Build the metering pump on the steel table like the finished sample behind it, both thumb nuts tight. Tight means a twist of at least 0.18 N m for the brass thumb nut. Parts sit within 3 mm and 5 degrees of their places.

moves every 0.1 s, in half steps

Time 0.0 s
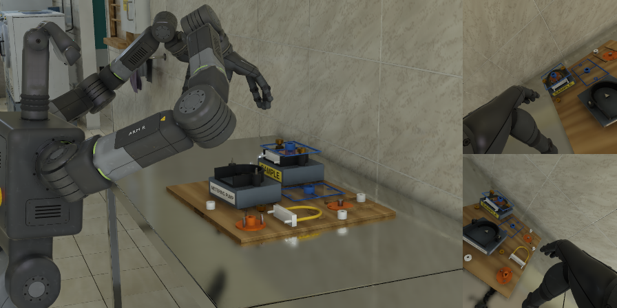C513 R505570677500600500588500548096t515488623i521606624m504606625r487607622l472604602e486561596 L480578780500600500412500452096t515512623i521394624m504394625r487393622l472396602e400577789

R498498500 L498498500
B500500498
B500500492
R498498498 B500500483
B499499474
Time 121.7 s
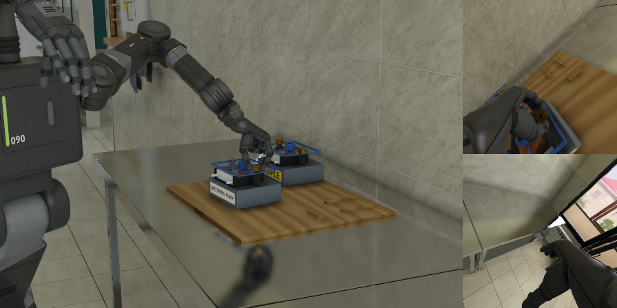C513 R431537549500600500576500435096t515488623i521606624m504606625r487607622l472604602e352533540 L516620727498600500402498480017t517469623i524436624m506436625r490460563l479461556e445537775

L498496502498588498500t500479492i498511497r500500497l500500498
L498496500500578498500t500479493r500500497l500499498
L500496500500562498500t499481494i499510497m500511496r500500497l500499498e504448476
L500496500500548500500t499483494i499509497l500499498e512458476
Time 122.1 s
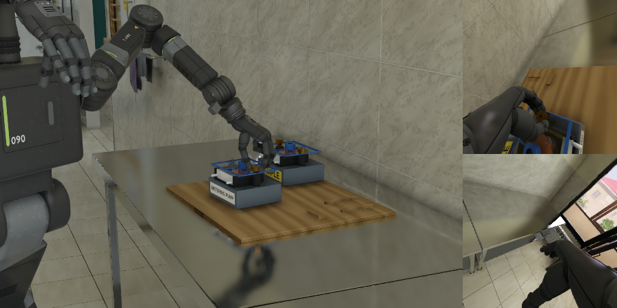C513 R431537549500600500576500435096t515488623i521606624m504606625r487607622l472604602e352533540 L516620727499600501406499534017t517469624i524437625m506436625r491460559l479460554e441527772

L502496502500538500500t499485495i499507498m500509497r500499498l500499498
L502496502500536498500t498487496i499506498m500508497l500499498
L502496502500536498500t498488496r499499499
L502496502500540500500t498489497i499505499m500507498r499499499
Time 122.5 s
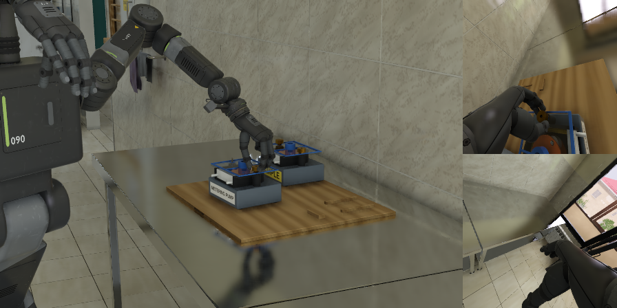C513 R431537548500600500576500435096t515488623i521606624m504606625r487607622l472604602e352533540 L516620727500600501418499557018t516469624i524436625m507436625r490459557l478459551e440530774

L502496502500554502500
L502498500500568502500t497490497r500499499
L500498500498580500500t497491497m499506497r500498499
L500498498498594500500t499493498i499506498m499505498
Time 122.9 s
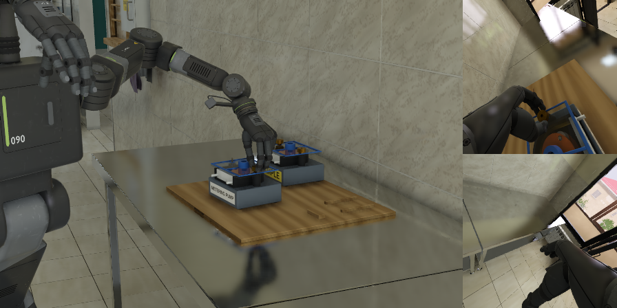C513 R431537549500600500576500435096t515488623i521606624m504606625r487607622l472604602e352533540 L517620728500600501449499586017t515469624i524435625m507437625r490458556l478459551e440545778

L500498498500606502500t499494498i499505498m500504498
L500498498500610502500t500493498i499506498m500505498
L500496498500610502500t500491498i499507498m500506498
L500496498500608500500t501488497i499509498m500507497
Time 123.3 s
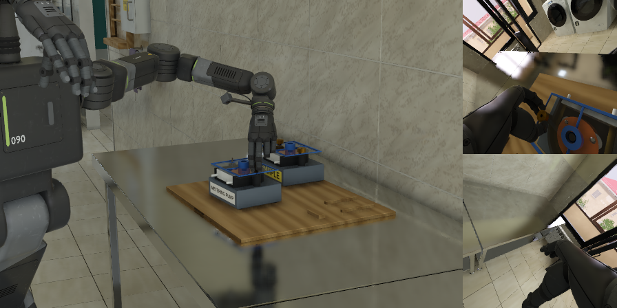C513 R431537549500600500576500435096t515488623i521606624m504606625r487607622l472604602e352533540 L517620727500600500520500598018t514469623i524435625m506437625r490457556l478459551e454555773

L500496498502608500500m500508497
L500498498502608500500m500507497
L498498498502610500500t501490497i498508498
L498498498500608500500t501492498i498506498m500506498
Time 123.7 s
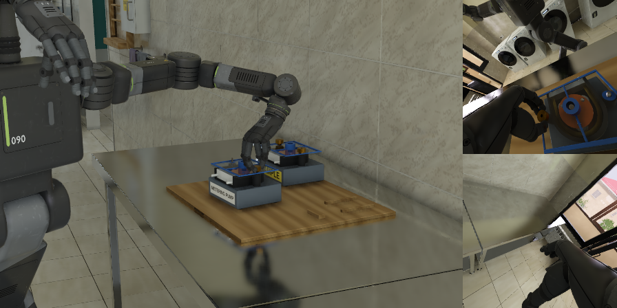C513 R431537549500600500576500435096t515488623i521606624m504606625r487607622l472604602e352534540 L517620727501600500582499558017t514468624i524435625m506437625r490457556l478459551e469559763

L500496500500592502500t501494498i499505498m500504498
L500496500502554502500t500497499i499504499m500503499
Lt500495499i499505499
L498496500500502498500t501493498i499507498m500506498
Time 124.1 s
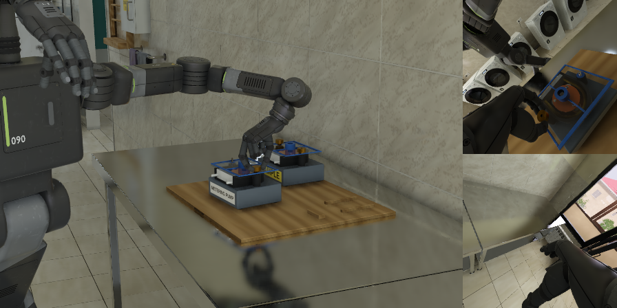C513 R431537548500600500576500435096t515488623i521606624m504606625r487607622l472604602e352533540 L517620727500600500598500518019t515469624i523434625m506436626r490457556l478459551e474561758

Lt501490497i499509497m500507497
hold
Lt501492498i499507498m500505498
L498496500500486500500t500497499i500503499m500502499
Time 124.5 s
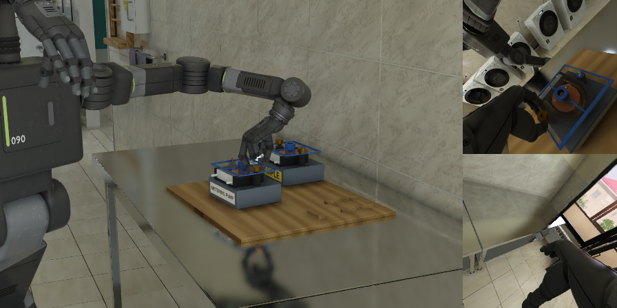C513 R431537549500600500576500435096t515488623i521606624m504606625r487607622l472604602e352533540 L517620727500600500598500518018t515469624i524435625m507437625r490457556l478459551e474561758

L498496500500470500500t500501500i500499500m500499500
L498498502500438498500t500501500m500499500
L498498502500406498500t501502500i500498500m500498500
L496496502500384500500t501502500i500497500m500498500
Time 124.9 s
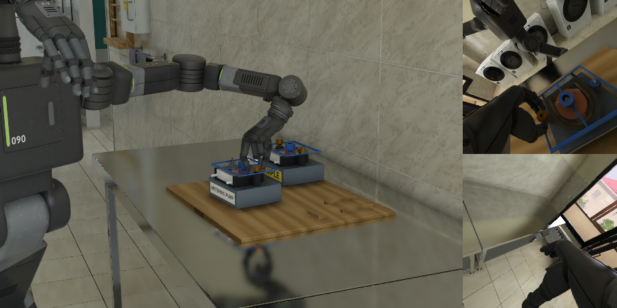C513 R432537549500600500576500435096t515488623i521606624m504606625r487607622l472604602e352533540 L517620727501600500585499553022t514470624i524434625m507433626r490457556l478459551e470560763

L496496500500376500500t500503500i500497500m500498500e426476560
L496496498500378500500t500502500
L496496498498378498500i499500500
L496498498498376498500t500502500m500499499r500500503l501502502
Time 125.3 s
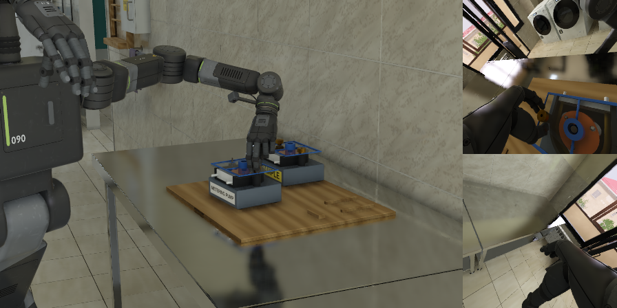C513 R431537549500600500576500435096t515488623i521606624m504606625r487607622l472604602e352533540 L517620728500600502518498598027t514473624i524431625m507432626r490457556l478459551e454554774

L496498498498376498500r500500504l500502505
L498496496498388500500r500501503
L498494496498402498500i501500500r500502506
L498496496498414498500t501501500l501500502
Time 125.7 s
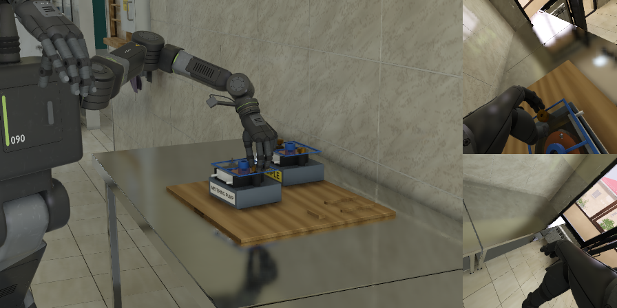C513 R431537549500600500576500435096t515488623i521606624m504606625r487607622l472604602e352533540 L516620728499600502444498583028t514474624i523431625m507431625r490458561l478461556e440544778

L498496496498434498500t501501500r500500503l501500502
L500498496498454498500t501501500r500500502
L500498496500464500500t500501500l500500502
L500498498500466500500
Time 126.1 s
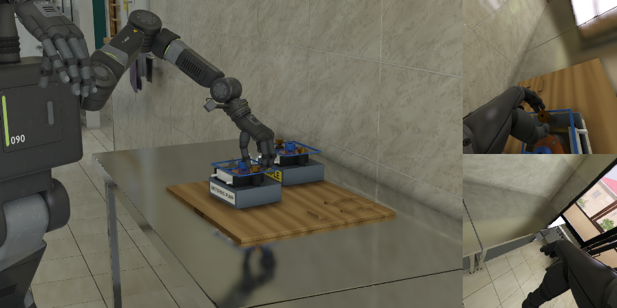C513 R431537549500600500576500435096t515488623i521606624m504606625r487607622l472604602e352533540 L516619728500600501419500559029t515475624i524431625m507431625r490459565l479461558e440530774

L498498496500466500500t500500501r500501501l500500502e522440462
L496498496498466500500
L496498494498464500500
L498498498500448500500
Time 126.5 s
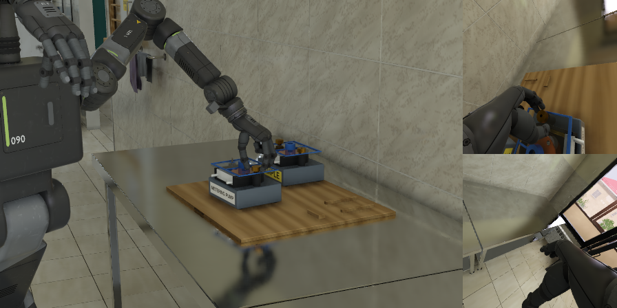C513 R431537549500600500576500435096t515488623i521606624m504606625r487607622l472604602e352533540 L516620727499600500407499536030t515476625i524431625m507431625r490460566l478461560e442523770

L500498498500430500500
L502496498500414500500
L502496498500400500500
L502496494502388500500
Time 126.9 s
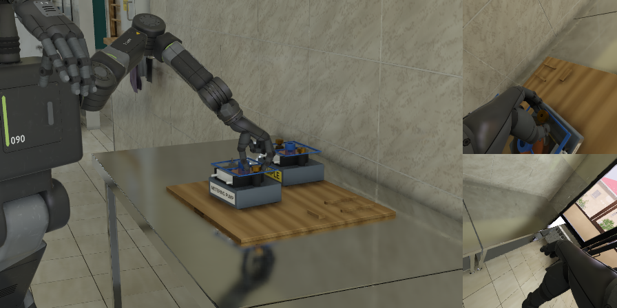C513 R431537549500600500576500435096t515488623i521606624m504606625r487607622l472604602e352533540 L516620727499600499401499490029t515476625i524431625m507431625r490460566l478461560e444535774

L502498494502382500500
L500500496502388500500
L498500498502424502500
L496500498502468502500
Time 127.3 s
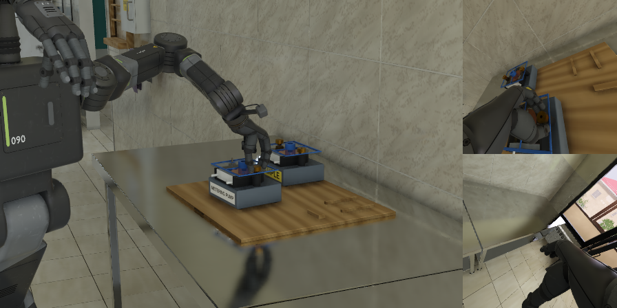C513 R432537549500600500576500435096t515488623i521606624m504606625r487607622l472604602e352533540 L517619726500600499438500421029t515476625i524431625m507431625r490460566l478461560e459547770

hold
hold
hold
hold
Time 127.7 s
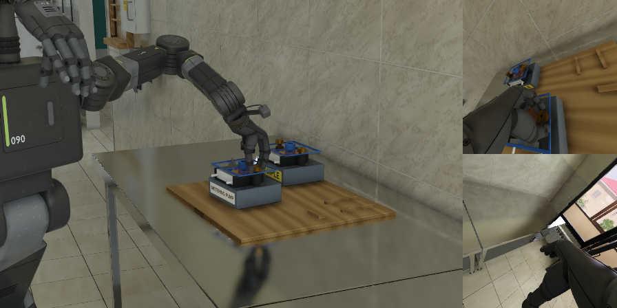C513 R431537549500600500576500435096t515488623i521606624m504606625r487607622l472604602e352534540 L516619727500600500441500420029t515476625i524431625m507431625r490460566l478461560e460548769

L500498498t500496500i500502501m500502501
L500498498500502500500t500494500i500504501m500504501
L500498498500508500500i500505500m500505500
L498498500500516500500t500496499m499503499
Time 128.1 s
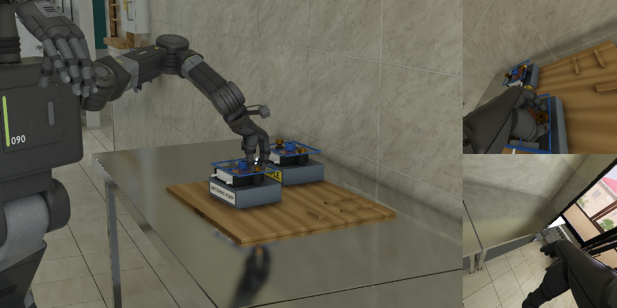C513 R431537549500600500576500435096t515488623i521606624m504606625r487607622l472604602e352533540 L517620727499600500438499422021t515471625i524435626m507434626r490460566l478461560e459548770

L498496500500528500500t501490497i499506498m499505498r500500497l501500498
L498496500500558500500i499504498
L498496500500588500500i499504499r500500497l501500497
L498496500500606500500t500489497i499504499m500505498r500500497l501500497
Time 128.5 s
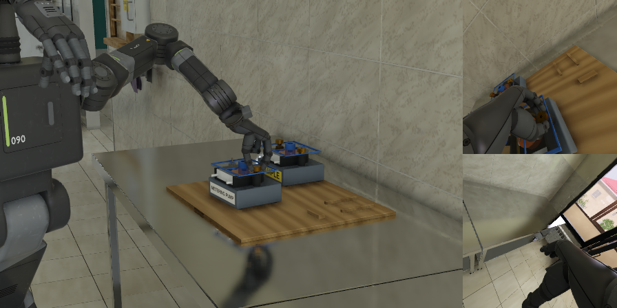C513 R431537549500600500576500435096t515488623i521606624m504606625r487607622l472604602e352533540 L516620727499600500410499456018t517469624i524437625m506436625r490460563l479461557e452540773

L498496500500608500500t499486496i499506499m500506498r500500497
L498496500498598498500t499485495i499507498r500500497l500500498
L498498500498590500500t498486496r500500497l500500498
L498498500498576500500t498489497i499506498l500500498
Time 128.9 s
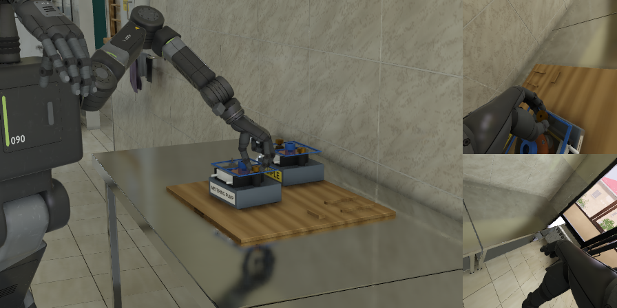C513 R431537549500600500576500435096t515488623i521606624m504606625r487607622l472604602e352533540 L516620727498600501402498521017t516468624i524436625m506435625r490460559l479461554e441529773

L500496500500556498500t498491497i499505498m501505498r500499497l500499498e514444466
L502496500500538498500t499492498i499505499l500499498e516460472
L502496500500530498500t499492498i499504499e506490492
L502496502500528498500m500504498r499499499l500499499
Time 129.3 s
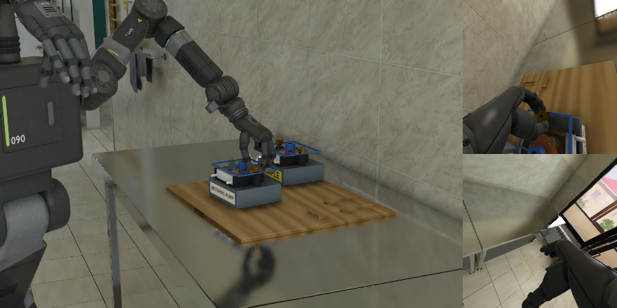C513 R431537549500600500576500435096t515488623i521606624m504606625r487607622l472604602e352533540 L516620727500600501412499547018t516469624i524437625m507435625r490459557l479459552e444521768

L500496502500530500500t498492498i499503499m500504499l500499499e480550534
L500496500500530500500t497493498m500503499r499498499
L500498500500534500500
L502498500500548500500t497494498
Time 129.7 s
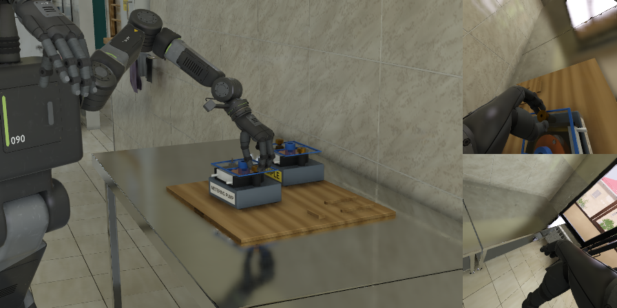C513 R431537549500600500576500435096t515488623i521606624m504606625r487607622l472604602e352533540 L516620727500600501424499565018t516469624i524435625m506435625r490458556l478459551e440531775

L502498498500566500500t497495498
L502498498500580500500t498494498
L502498498500594502500t498492498i499505499
L502498498500604502500t499489497i499506498m500505498
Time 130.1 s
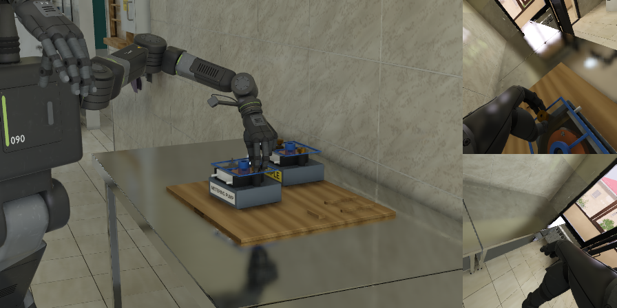C513 R431537549500600500576500435096t515488623i521606624m504606625r487607622l472604602e352533540 L517620728500600501472499596018t515469624i524435625m506435625r490457556l478459551e443548778

L502498498500608500500t499488497i499507498m500506498
L500496498500610500500t499489497
L500496496502610500500t499490497
L500498496502610502500t499491497i499506498m500505498
